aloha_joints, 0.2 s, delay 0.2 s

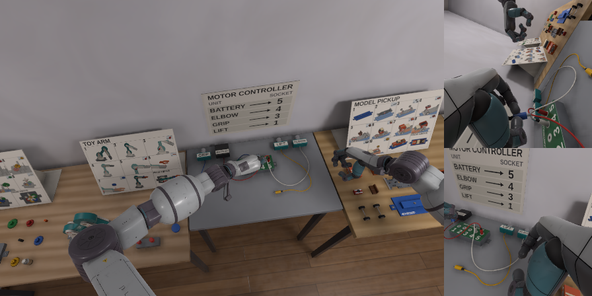R joints 21 62 -17 118 65 -52 36, 591 -291 178, -3 45 -89, 100 8 1, 11, tips 24 36 133, 26 81 135, 9 55 93. L joints 79 47 -96 101 56 0 -23, 718 27 131, 62 -32 -72, -2 91 -42, 0, tips 25 -43 133, 28 -69 135, 9 -56 79. Torso joints 542. Base. Camera 186 162 1077, 55 0 -83, -12 -99 -8
[1.384, 0.827, -1.669, 1.757, 0.979, 0.004, -0.399, 0.00, 0.025, -0.043, 0.133, 0.028, -0.069, 0.135, 0.009, -0.056, 0.079, 0.375, 1.083, -0.291, 2.059, 1.137, -0.907, 0.629, 0.09, 0.024, 0.036, 0.133, 0.026, 0.081, 0.135, 0.009, 0.055, 0.093, 0.542, 0.000, 0.000, 0.000]

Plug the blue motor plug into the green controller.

[1.651, 0.719, -2.032, 1.619, 0.857, 0.258, -0.355, 0.00, 0.026, -0.050, 0.130, 0.028, -0.062, 0.131, 0.009, -0.056, 0.078, 0.373, 1.084, -0.291, 2.059, 1.137, -0.905, 0.629, 0.09, 0.024, 0.036, 0.133, 0.026, 0.081, 0.135, 0.009, 0.055, 0.093, 0.542, 0.000, 0.000, 0.000]
